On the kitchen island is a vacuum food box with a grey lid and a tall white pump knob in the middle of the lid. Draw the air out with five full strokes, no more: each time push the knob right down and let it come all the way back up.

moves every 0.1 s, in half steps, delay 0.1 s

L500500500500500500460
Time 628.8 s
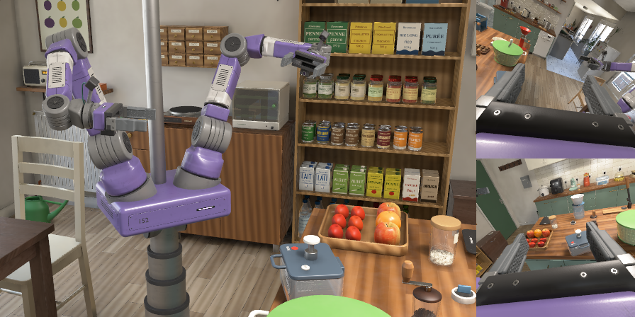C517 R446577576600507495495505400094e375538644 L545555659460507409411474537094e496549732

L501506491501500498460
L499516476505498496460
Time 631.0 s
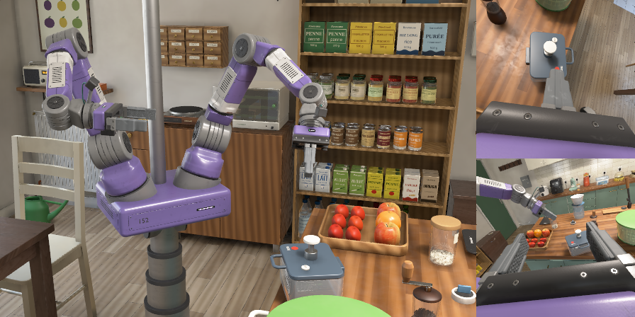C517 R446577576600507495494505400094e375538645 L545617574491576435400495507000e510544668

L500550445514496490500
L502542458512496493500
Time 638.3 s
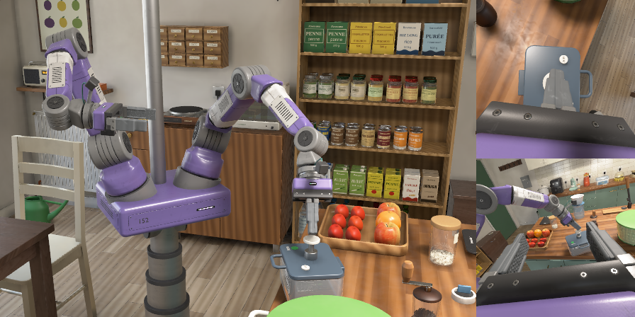C517 R446577576600507495494505400094e375538644 L545640546498582443400500504000e509562637

L500458507500500500540
L502436523500500500540
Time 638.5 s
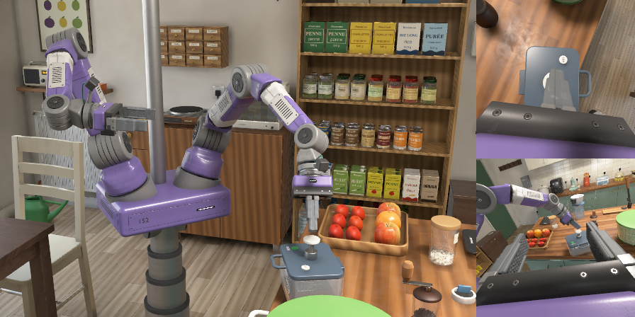C517 R446577576600507495494505400094e375538644 L545636547498582443400500504006e508560638

L502422540500500500540
L502420554500500500540
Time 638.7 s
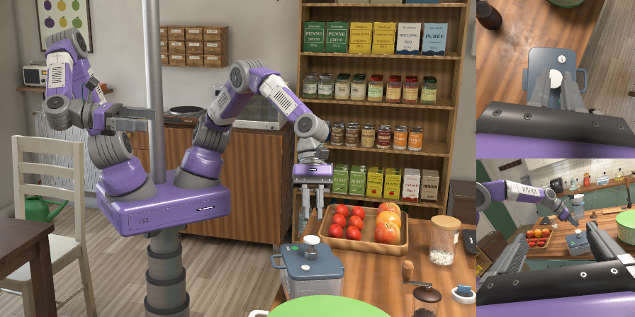C517 R446577576600507495495505400094e375538644 L545627551498582443400500504035e507556643

L502430562500500500540
L504442560500500500540
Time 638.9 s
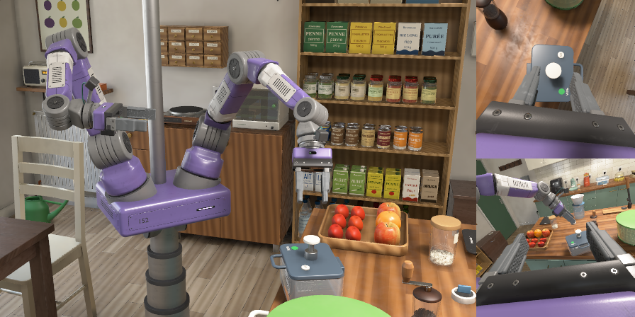C517 R446577576600507495495505400094e375538644 L546619558498582443400500504064e506550650

L502454554502500501530
L502468540
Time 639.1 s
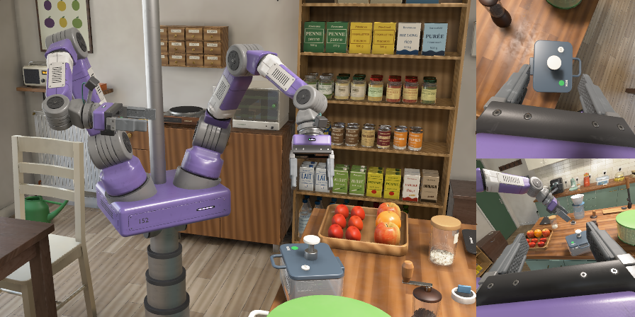C517 R446577576600507495495505400094e375538644 L546614564498582443400500504092e505547656

L501480527
L501492513
